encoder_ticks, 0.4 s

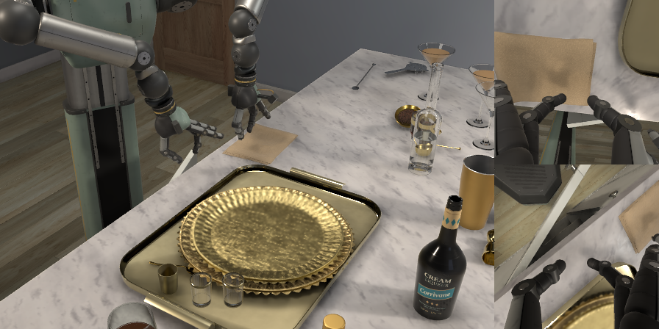R joints 103 11 -114 104 -47 6 95, 460 94 64, 0 34 -94, 0 94 34, 33, tips 0 -26 145, 23 101 130, 0 24 147, -23 101 130. L joints -47 136 29 126 -50 8 -77, 429 290 75, 1 0 -100, 57 -82 1, 32, tips 0 26 145, 23 -102 130, 0 -24 146, -23 -102 130. Torso joints 807. Camera 1801 -417 861, -77 40 -50, 46 89 0
3216,2169,753,3229,1518,2112,3124,33,0,-26,145,23,101,130,0,24,147,-23,101,130,1508,3593,2373,3483,1475,2135,1173,32,0,26,145,23,-102,130,0,-24,146,-23,-102,130,807

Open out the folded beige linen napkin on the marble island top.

3215,2168,753,3228,1518,2113,3123,33,0,-26,145,23,103,129,0,25,146,-23,103,129,1469,3603,2368,3453,1497,2118,1159,32,0,26,144,23,-103,129,0,-24,146,-23,-103,129,807
